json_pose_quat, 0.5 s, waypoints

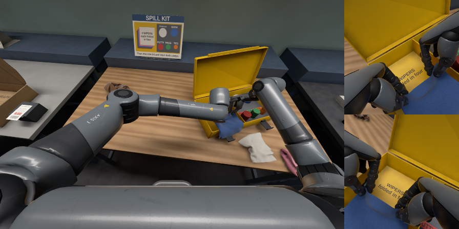R 516 -348 119, -40 15 -90, 88 34 -33, 2, tips 15 41 123, 24 54 126, 6 64 122, -14 43 57. L 487 -253 120, -27 -33 -90, -94 -12 32, 0, tips 16 -38 124, 24 -53 126, 6 -53 122, -14 -42 56. Base. Head 0 55. Camera 122 0 659, 57 0 -82, 0 -100 0
{"right": {"position": [0.516, -0.348, 0.119], "rotation": [0.212, -0.570, -0.792, 0.056], "gripper": 0.002, "thumb": [0.015, 0.041, 0.123], "index": [0.024, 0.054, 0.126], "middle": [0.006, 0.064, 0.122], "ring": [-0.014, 0.043, 0.057]}, "left": {"position": [0.487, -0.253, 0.120], "rotation": [0.218, 0.748, -0.627, 0.005], "gripper": 0.000, "thumb": [0.016, -0.038, 0.124], "index": [0.024, -0.053, 0.126], "middle": [0.006, -0.053, 0.122], "ring": [-0.014, -0.042, 0.056]}, "base": [0.000, 0.000, 0.000], "head": [0.001, 0.961]}

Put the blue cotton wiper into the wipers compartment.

{"right": {"position": [0.526, -0.346, 0.098], "rotation": [0.208, -0.569, -0.794, 0.049], "gripper": 0.000, "thumb": [0.019, 0.057, 0.117], "index": [0.023, 0.039, 0.120], "ring": [-0.013, 0.042, 0.056]}, "left": {"position": [0.497, -0.250, 0.099], "rotation": [0.209, 0.749, -0.629, 0.009], "thumb": [0.019, -0.055, 0.118], "index": [0.023, -0.039, 0.121], "middle": [0.006, -0.052, 0.121], "ring": [-0.013, -0.042, 0.056]}}
